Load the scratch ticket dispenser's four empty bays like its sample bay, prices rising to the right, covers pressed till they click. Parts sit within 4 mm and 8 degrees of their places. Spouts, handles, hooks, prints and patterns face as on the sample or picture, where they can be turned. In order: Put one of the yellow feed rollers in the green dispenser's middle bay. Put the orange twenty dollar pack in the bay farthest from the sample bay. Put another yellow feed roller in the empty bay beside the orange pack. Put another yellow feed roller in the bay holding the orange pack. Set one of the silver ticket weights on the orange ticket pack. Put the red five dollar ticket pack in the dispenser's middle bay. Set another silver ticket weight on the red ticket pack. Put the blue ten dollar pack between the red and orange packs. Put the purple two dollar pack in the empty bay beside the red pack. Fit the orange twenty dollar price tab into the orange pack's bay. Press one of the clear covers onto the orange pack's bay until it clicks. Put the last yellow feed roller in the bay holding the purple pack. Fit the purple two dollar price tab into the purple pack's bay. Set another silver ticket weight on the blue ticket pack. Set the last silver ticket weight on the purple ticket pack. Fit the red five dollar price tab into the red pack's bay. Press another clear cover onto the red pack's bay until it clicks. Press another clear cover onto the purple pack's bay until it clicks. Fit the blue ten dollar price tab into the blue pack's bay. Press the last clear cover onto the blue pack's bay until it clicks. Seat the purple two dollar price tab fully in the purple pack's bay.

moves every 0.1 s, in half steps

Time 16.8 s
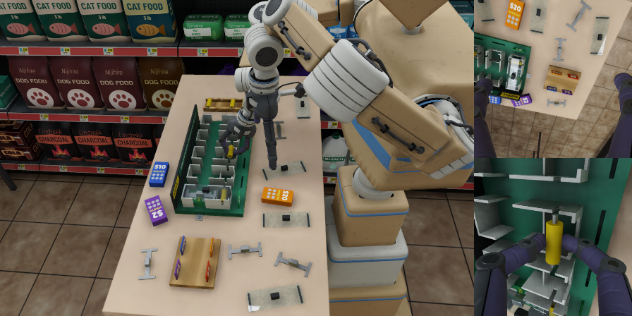C546 R478741490463593504592537491011t500487645i500514646e511650533 L504658416500600500520500402126t500575646i500426647e533586370

hold
hold
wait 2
R504494502
hold
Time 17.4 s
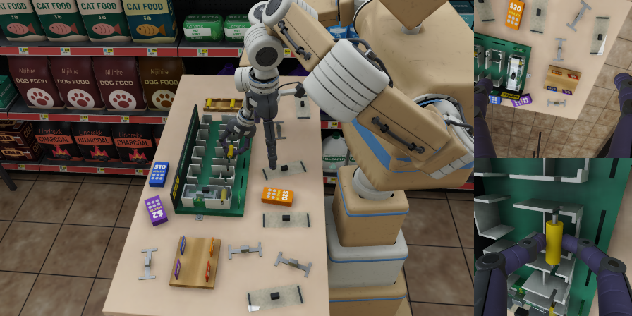C546 R478741490463593504592537491011t500487645i500514646e511650534 L504658416500600500520500402126t500575646i500426647e533586370

hold
hold
R502498500
R498500502
R496502504
